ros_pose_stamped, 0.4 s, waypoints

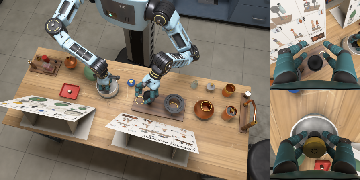R 430 49 71, 0 0 -100, 95 32 0, 38, tips 18 -27 131, 19 27 131, -19 27 131, -19 -27 131. L 455 299 202, 58 -18 -79, -30 -95 0, 42, tips 19 29 131, 19 -29 131, -19 -30 131, -19 30 131. Base. Camera 800 476 1214, -33 -21 -92, -43 90 -5
right_pose: {position: {x: 0.4304, y: 0.0486, z: 0.0706}, orientation: {x: 0.584, y: 0.811, z: 0.000, w: 0.002}}
right_gripper: {position: 0.0378}
right_thumb: {thumb_x: 0.0182, thumb_y: -0.0271, thumb_z: 0.1313}
right_index: {index_x: 0.0186, index_y: 0.0268, index_z: 0.1310}
right_middle: {middle_x: -0.0186, middle_y: 0.0272, middle_z: 0.1311}
right_ring: {ring_x: -0.0186, ring_y: -0.0271, ring_z: 0.1309}
left_pose: {position: {x: 0.4550, y: 0.2992, z: 0.2020}, orientation: {x: 0.936, y: -0.142, z: 0.319, w: 0.049}}
left_gripper: {position: 0.0418}
left_thumb: {thumb_x: 0.0186, thumb_y: 0.0288, thumb_z: 0.1312}
left_index: {index_x: 0.0186, index_y: -0.0292, index_z: 0.1312}
left_middle: {middle_x: -0.0186, middle_y: -0.0299, middle_z: 0.1307}
left_ring: {ring_x: -0.0186, ring_y: 0.0301, ring_z: 0.1308}
base: {forward: 0.0000, left: 0.0000, turn_left: 0.000}

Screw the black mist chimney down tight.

right_pose: {position: {x: 0.4307, y: 0.0482, z: 0.0711}, orientation: {x: 0.591, y: 0.806, z: 0.000, w: 0.002}}
right_gripper: {position: 0.0264}
right_thumb: {thumb_x: 0.0182, thumb_y: -0.0203, thumb_z: 0.1313}
right_index: {index_x: 0.0186, index_y: 0.0218, index_z: 0.1310}
right_middle: {middle_x: -0.0186, middle_y: 0.0222, middle_z: 0.1311}
right_ring: {ring_x: -0.0186, ring_y: -0.0221, ring_z: 0.1309}
left_gripper: {position: 0.0423}
left_thumb: {thumb_x: 0.0186, thumb_y: 0.0289, thumb_z: 0.1313}
left_index: {index_x: 0.0186, index_y: -0.0299, index_z: 0.1313}
left_middle: {middle_x: -0.0186, middle_y: -0.0302, middle_z: 0.1307}
left_ring: {ring_x: -0.0186, ring_y: 0.0300, ring_z: 0.1309}
